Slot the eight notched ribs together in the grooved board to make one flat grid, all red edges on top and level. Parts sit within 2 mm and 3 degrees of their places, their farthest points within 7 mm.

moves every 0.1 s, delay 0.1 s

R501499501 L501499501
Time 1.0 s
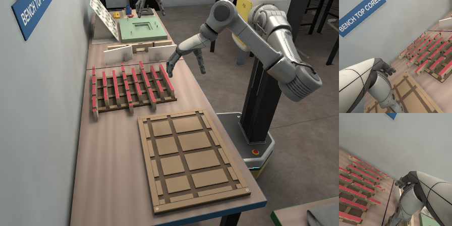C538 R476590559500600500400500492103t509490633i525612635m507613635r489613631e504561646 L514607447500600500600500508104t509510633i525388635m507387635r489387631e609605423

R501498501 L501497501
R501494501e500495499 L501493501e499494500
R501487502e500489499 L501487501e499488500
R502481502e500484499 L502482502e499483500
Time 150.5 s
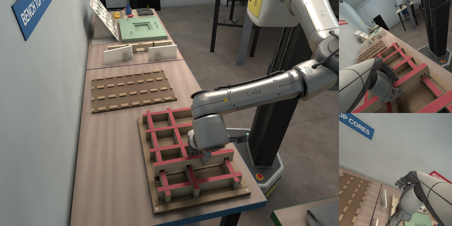C538 R476541566500600500400500506103t509490633i525612635m507613635r489613631e529512645 L525649379507600498519496402010t516462634i525436635m506436635r488437631e599564378

Lt497481493
Lt498476490i497515494m500506497
L503500499500500500500t498474489
L503500499501500500500t498474489i498516494m500507497
L503500499502500501500t498474490
L503501498t498475490
L503503498501500500500t498475489
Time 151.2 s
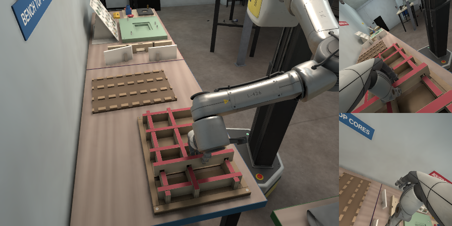C538 R476541566500600500400500506103t509490633i525612635m507613635r489613631e529512645 L525649379506600500518498402009t517462634i525436636m507436635r488437631e599565379

L503505499t498475489
L503505499t498475489
L503505498t498475490
L503506498500500500500t498475490
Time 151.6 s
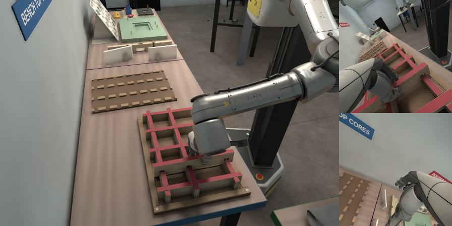C538 R476541566500600500400500506103t509490633i525612635m507613635r489613631e529512645 L525650378506600501518500402009t517462633i526436636m507436635r488437631e598566379

L503506498t498475490
L502506500t498475490
L501507501t498475490i496517493
L502507503t498475490
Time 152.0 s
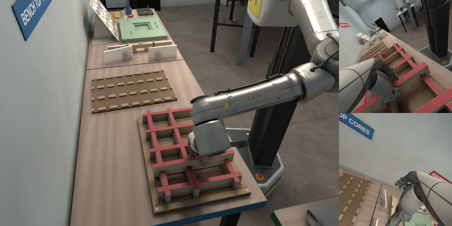C538 R476541567500600500400500506103t509490633i525612635m507613635r489613631e529512645 L525650378505600501518500402009t517462633i526436636m507436635r488437631e598567379

L503508502t498475490
L505507500t498474490
L505507499t498474490i499516494m499506498
L504507498t498474490
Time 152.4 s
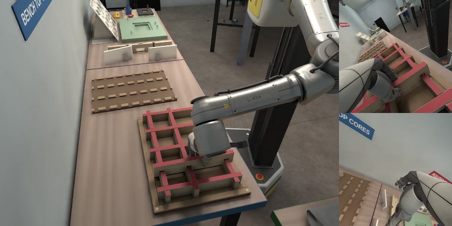C538 R476541566500600500400500506103t509490633i525612635m507613635r489613631e529512645 L525651378505600501518500402009t517462634i523437635m507437634r488437631e598567379

L502508498t498474489
L501510500t498474490m500507498
L502513500t498475490
L503516500t498474490
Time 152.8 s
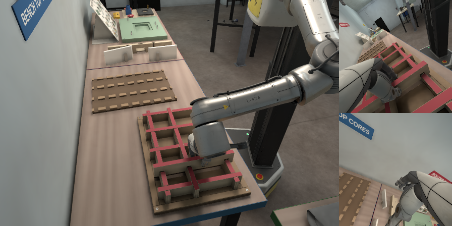C538 R476541567500600500400500506103t509490633i525612635m507613635r489613631e529512645 L525652378505600501518500402009t517462633i525437635m506436635r488437631e597568380

L503517501t498474490
L503516500t498474490
L503512500t498474489
L503508500t498474489
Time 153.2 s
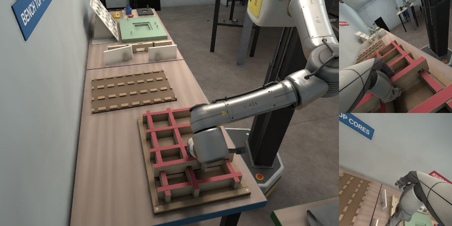C538 R476541566500600500400500506103t509490633i525612635m507613635r489613631e529512645 L525657378506600501518500402009t517462634i525437635m507437635r488437631e597572381

Lt498474489
Lt498474490
Lt498474490m499507497
Lt498487495i499508497m500504498r500502499
L503505500t500500499i500501500m501500500r500501500
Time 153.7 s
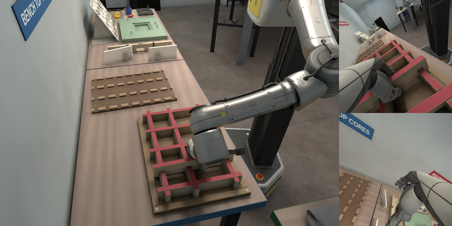C538 R476541566500600500400500506103t509490633i525612635m507613635r489613631e529512645 L525658378505600501518500402009t517462634i525437635m507437635r488437631e596572381

Lt500501500i500499500m500499500r500499500
Lr500499500
L502499500i500499500m500499500r500499500
Lt500501500i500499500m500498500r500499500
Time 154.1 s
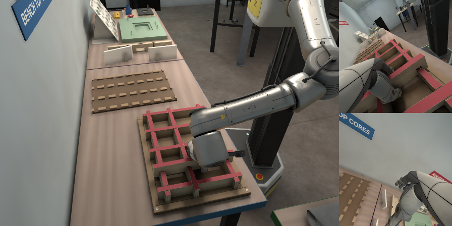C538 R476541566500600500400500506103t509490633i525612635m507613635r489613631e529512645 L525659378506600501518500402012t516464634i525435636m507435635r488435631e596573381

L502496501t499505500i500495500m500495500r500495500
Lt499506500i499492499m500493500r500493499
L501494501i499494499m500495500r500494500
L500488501t499503501i500498500
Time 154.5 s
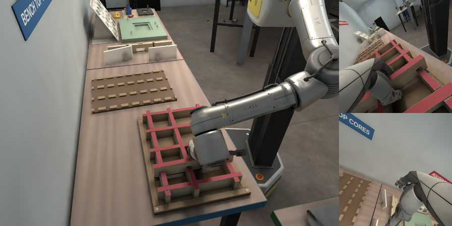C538 R476541566500600500400500506103t509490633i525612635m507613635r489613631e529512645 L526658378506600501518500402023t515468634i525429635m507429635r488429631e597572381

L501480501
L501475502e502483494
L502473502e502481494
L501473501e501483495
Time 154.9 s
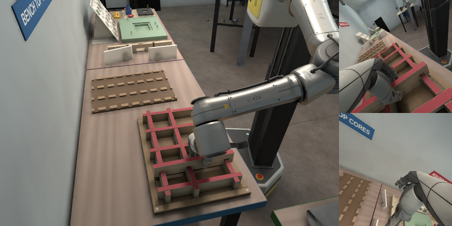C538 R476541566500600500400500506103t509490633i525612635m507613635r489613631e529512645 L525650378506600500518499402026t515471635i525428635m507428635r488427631e599567379

L502478501t501495500i500503500m500504500r500503500
L502486501500500501500t501493500i500505500m500505500r500505500
L503493501500499502500m500505500
L505497501500499502500t501495500i500505500m500505500r500505500
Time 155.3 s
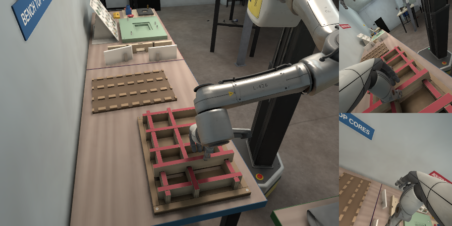C538 R476541566500600500400500506103t509490633i525612635m507613635r489613631e529512645 L526642378505600500519499402017t516465635i525432635m507432635r488431631e601560377

L506499502500499503500t501495500i500505500m500505500r500505500
L505500502500498503500t501495500i500505500m500505500r500505500
L505501502500498502500t501495500i500505500m500505500r500505500
Lt501495500i500505500m500505500r500505500
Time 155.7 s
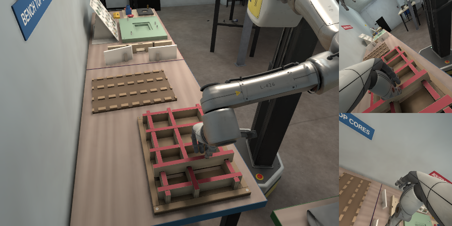C538 R476541566500600500400500506103t509490633i525612635m507613635r489613631e529512645 L527642378501600500521500402005t517460635i525438635m507438635r488437631e604559377

L502500502500500501500t501495500i500505500m500505500r500505500
Li500506500m500505500r500505500
Lt501493498i499505499m499503499
Lt502485495i498509497m499505498
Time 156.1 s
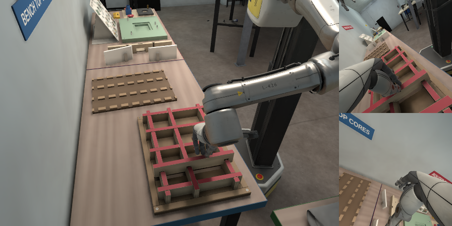C538 R476541566500600500400500506103t509490633i525612635m507613635r489613631e529512645 L527643379500600500521500402000t518455635i526443636m507444636r488443631e606559377

Lt501488496i498507497
Lt501493497i499505498m500502499
Lt500498499i499502499m500501500
hold
L501500501
L501502501
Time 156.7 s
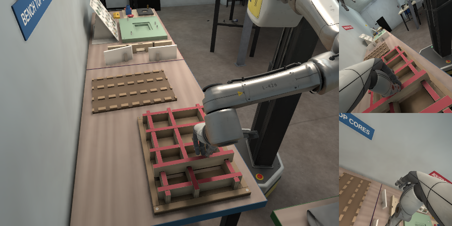C538 R476541566500600500400500506103t509490633i525612635m507613635r489613631e529512645 L528643379500600500521500402000t518454634i525443636m506445635r488444631e606559377

L502504501
L503504501
L502504502
L501506502
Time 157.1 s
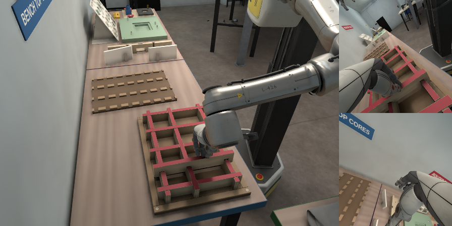C538 R476541566500600500400500506103t509490633i525612635m507613635r489613631e529512645 L528644379500600501521501402000t518454634i525444636m506446635r488444631e606560377

L500507500
L499509498t502491497i500503499m500501499r500504500
L500511498t501491497i499504499
L502512497t501491497
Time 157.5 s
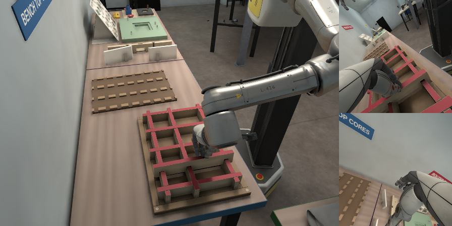C538 R476541567500600500400500506103t509490633i525612635m507613635r489613631e529512645 L527645379500600501521501402000t518455634i525445635m506446635r488446632e605561377

L503514497t501491498
L503514498t501491498
L503515500t501491497
L502517500t501490497
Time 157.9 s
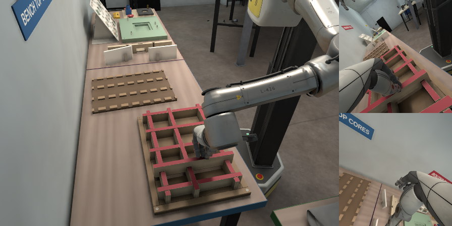C538 R476541567500600500400500506103t509490633i525612635m507613635r489613631e529512645 L528646379500600501521501402000t518455635i524446635m506446635r488448631e604562378

L501519499t501488496i499503499m500501500
L500501497500500500500t502486495i499503498m500501499
L500501497t502485494i499504498m500501499
Lt502485495m500502499
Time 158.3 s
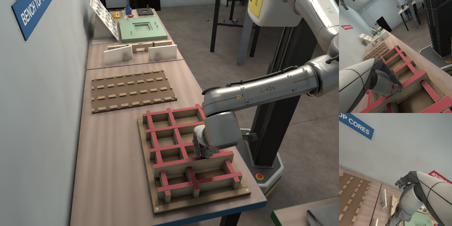C538 R476541567500600500400500506103t509490633i525612635m507613635r489613631e529512645 L528645379500600501521501402000t518454634i524444636m506446634r488448631e604562378

Lt501489496r500496500
Lt501487495i498509497m500503499
Lt501489496i499507497
L502500501t501489496
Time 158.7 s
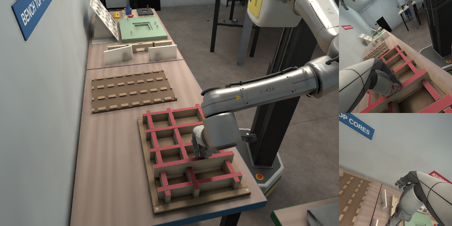C538 R476541566500600500400500506103t509490633i525612635m507613635r489613631e529512645 L527645379500600501521501402000t518453634i525444636m506446635r488445631e605562378

L502497501t501489496i498507497
L501492501t501486495i498509497
L501486501t501485494m500504498
L502485501t501486494m500503498
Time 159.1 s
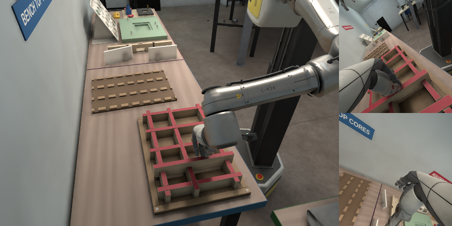C538 R476541566500600500400500506103t509490633i525612635m507613635r489613631e529512645 L527644379500600501521501402000t518452634i526443636m507446635r488444631e605561377

L502488501t501488496i497508497m500503499
L501493501t501487495
Lt501486494i497509496
Lt501493497i499506498m499502499
